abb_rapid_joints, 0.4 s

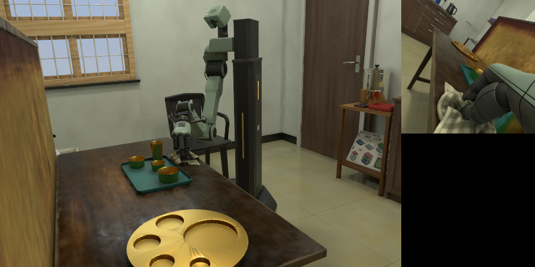R joints -92 26 104 13 -76 -12, -13 673 745, -10 31 -95, -29 90 32, 0, tips 19 45 149, 30 60 150, 8 62 149, -14 52 68. Torso joints 364. Base. Camera -608 1824 1185, 40 -88 -25, -92 -40 -5
MoveAbsJ [-91.9,26.3,104.3,13.4,-76.2,-12.5], vmax, fine, tool0;
g_MoveTo 0.0;
Set_thumb [19.1,45.0,149.3];
Set_index [29.7,59.6,150.1];
Set_middle [8.4,61.5,149.3];
Set_ring [-14.1,51.9,67.6];
Set_torso [363.6];
Set_base [0.0,0.0,0.0];

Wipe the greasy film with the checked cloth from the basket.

MoveAbsJ [-83.1,19.9,115.1,20.2,-83.2,-17.4], vmax, fine, tool0;
Set_thumb [23.9,83.2,131.7];
Set_index [25.4,41.1,141.8];
Set_middle [6.2,45.5,140.1];
Set_ring [-14.1,52.0,67.6];
Set_base [-0.2,0.0,0.0];
